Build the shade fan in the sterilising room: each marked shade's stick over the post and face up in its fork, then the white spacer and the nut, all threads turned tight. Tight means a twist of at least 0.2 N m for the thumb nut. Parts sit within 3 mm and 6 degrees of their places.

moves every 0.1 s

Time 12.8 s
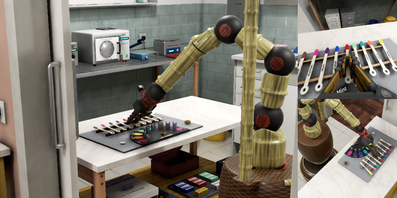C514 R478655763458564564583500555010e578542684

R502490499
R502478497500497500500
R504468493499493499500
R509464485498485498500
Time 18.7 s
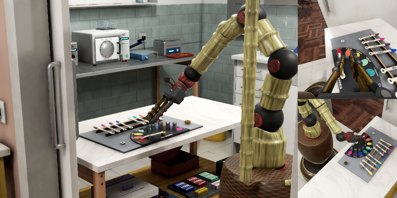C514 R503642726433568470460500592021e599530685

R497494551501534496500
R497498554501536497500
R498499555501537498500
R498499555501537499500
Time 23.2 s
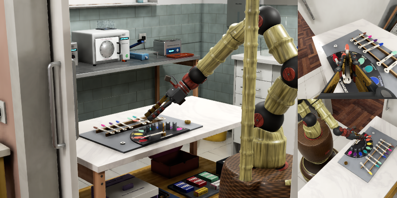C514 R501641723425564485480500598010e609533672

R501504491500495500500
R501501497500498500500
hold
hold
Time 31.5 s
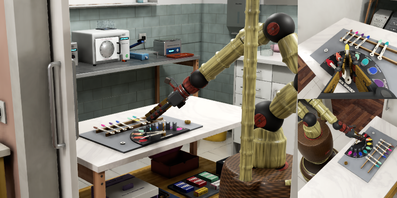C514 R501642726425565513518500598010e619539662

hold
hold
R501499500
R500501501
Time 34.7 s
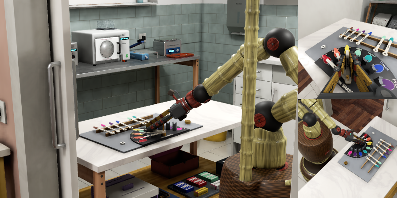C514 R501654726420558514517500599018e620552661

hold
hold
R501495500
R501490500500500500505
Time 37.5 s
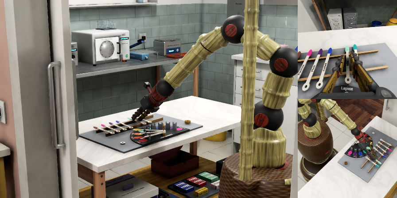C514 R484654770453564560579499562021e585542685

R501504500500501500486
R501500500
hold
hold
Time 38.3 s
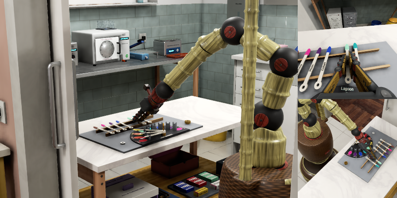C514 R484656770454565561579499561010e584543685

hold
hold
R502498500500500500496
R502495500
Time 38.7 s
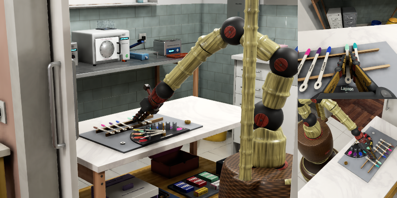C514 R485656770454565561579499561010e584543685

R502490499
R503479495500499501500
R506470489500497500500
R512466477500494500500
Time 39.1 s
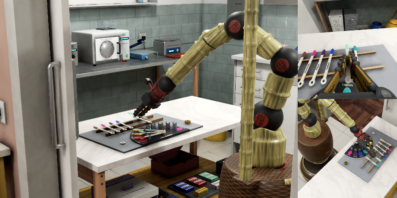C514 R486646767452564560577499563010e588538683

R518470465500491500500
R523481454500489500500
R525491448499488500500
R525498447499487500500
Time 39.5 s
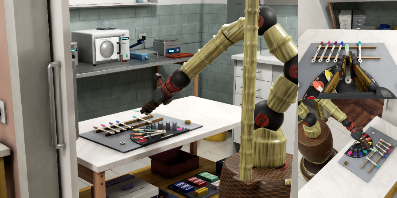C514 R496640747443564551566500575010e605533671

R524500451499488500500
R520504461499490499500
R514506473499493499500
R507506486
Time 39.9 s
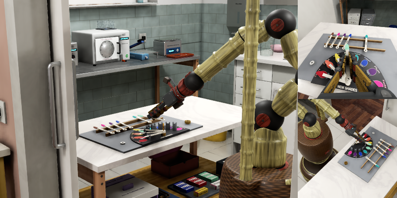C514 R503641732437564544557500582010e620535663

R503504495
R502502499500499500500
hold
hold
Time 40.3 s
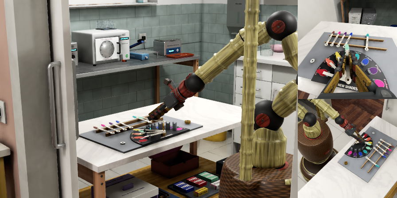C514 R503643732437564543556500583010e621537662

hold
R501500499499500500500
R501501500499501499500
R501503500
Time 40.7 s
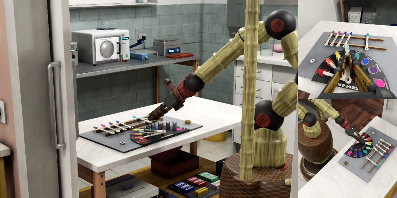C514 R503643732438565543556500583010e620536663

R501505500
R501507499
R501508500
R501512500
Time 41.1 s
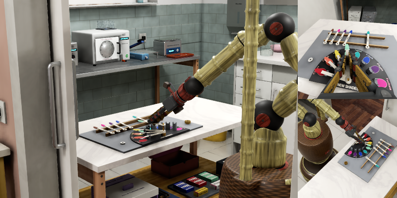C514 R503647732438566543557500582010e620539663

R502513500
R502511499
R502507500
R501503500
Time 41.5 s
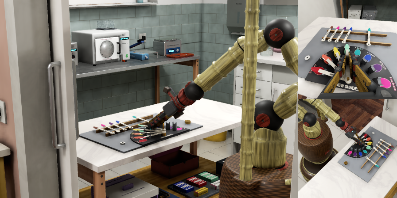C514 R503652732438565543557500582010e620544663

hold
hold
hold
R501498500500500500510
R501499500500500500506
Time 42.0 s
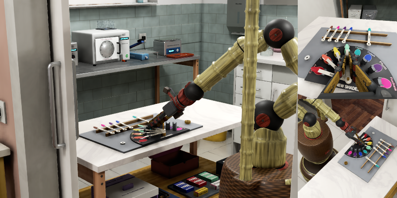C514 R503652732438565543557500582010e619544663

hold
hold
hold
hold
R502496500
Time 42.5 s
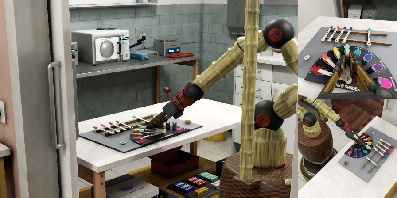C514 R503653732438566543557500582016e619544663

R502492500
R501485501500500500505
R500477503
R497475512500502501500
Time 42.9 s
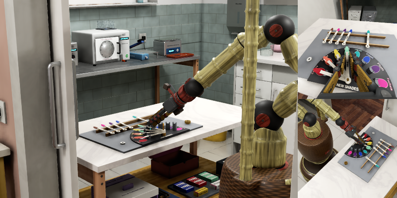C514 R503647732438565543557500583016e619539663

R494482525500505500500
R491490540500508500500
R487495552501510500500
R487498558501512501500
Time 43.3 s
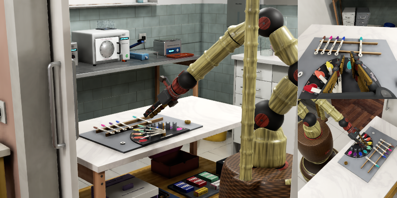C514 R498642748443566549565500576021e608534670

R486499559501512501500
R488504554501511501500
R490510547501510500500
R494513533501508500500
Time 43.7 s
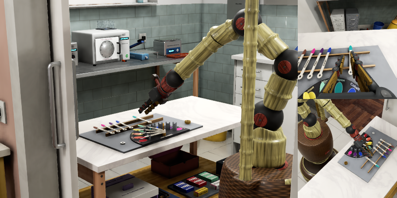C514 R492645771451565558576500565021e593536682

R496509518
R500503507502502501500
R502499501501501501500
hold
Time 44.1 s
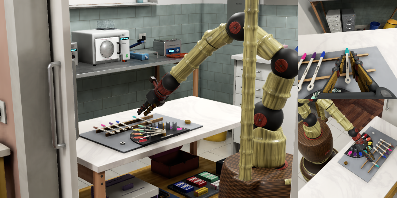C514 R491648777453565560579499562021e590539685

hold
hold
R501499500
R501499500
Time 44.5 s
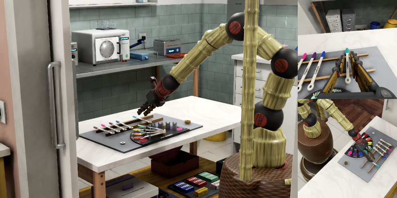C514 R491648777453565560579500562021e589539685

R501504500
R500510500
R500514500
R501513500
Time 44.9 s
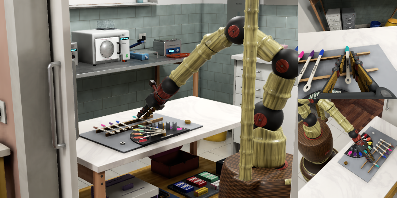C514 R491653777453565560579500562021e589543686

R502509499
R502504499500500500486
R501501500
hold
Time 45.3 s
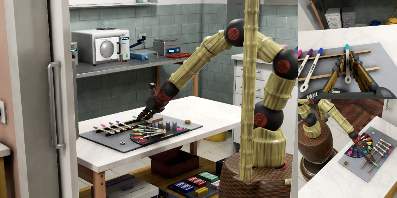C514 R491656777453565560579499562021e588545686

hold
hold
hold
hold
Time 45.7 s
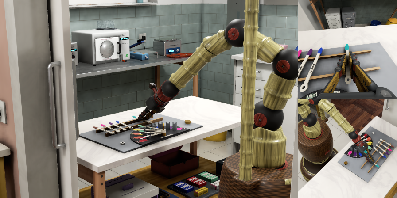C514 R491656777453565560579499562010e588545686

hold
hold
R501498500500500500496
R501497500
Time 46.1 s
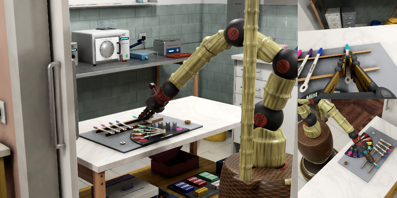C514 R491656777453565560579499562010e588545686

R502495499
R502490498
R503479495
R505468489500501501500
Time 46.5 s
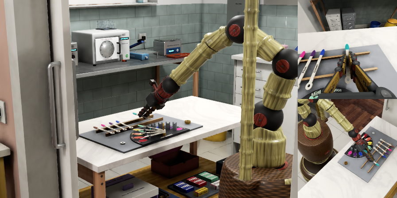C514 R491650775453565560579500562010e589542685

R511466475500502500500
R516471462500503500500
R520482451500504500500
R523491445500504500500
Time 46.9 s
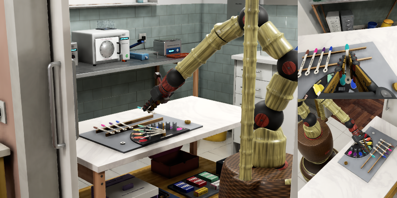C514 R498640758456564563582500558010e599532675

R523498445499504500500
R521500449499504500500
R517503460499503499500
R512506472499502499500
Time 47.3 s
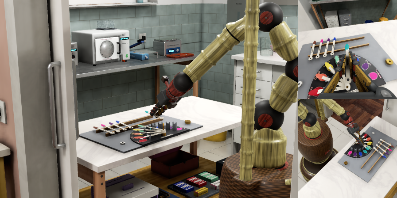C514 R506640739459564565584500554010e610529668

R507506485
R503504493
R502501498
hold
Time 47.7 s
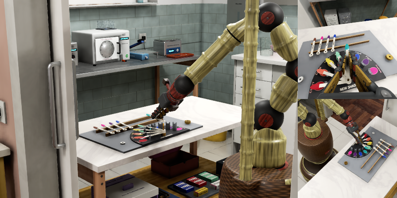C514 R507642736460564565585500553010e610529667

hold
hold
R501500500
R501502501
R502502501
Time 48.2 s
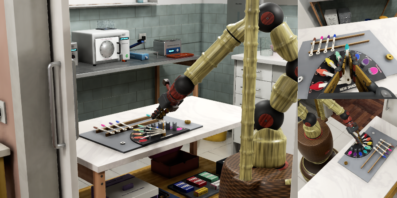C514 R507643736460564565585500553010e610530668

R502501500
R502502500
R501504500
R501507500
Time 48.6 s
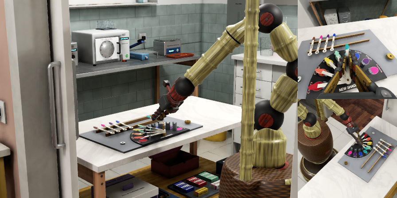C514 R507645736459564565585500553010e609531668

R501509499
R501510499
R502511500
R502509500
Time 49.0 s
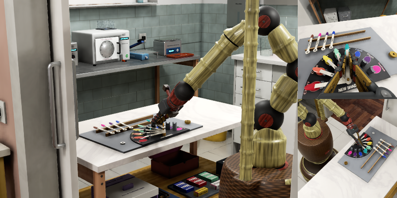C514 R507650736460564565585500553010e607533669

R502507500
R501503500
hold
hold
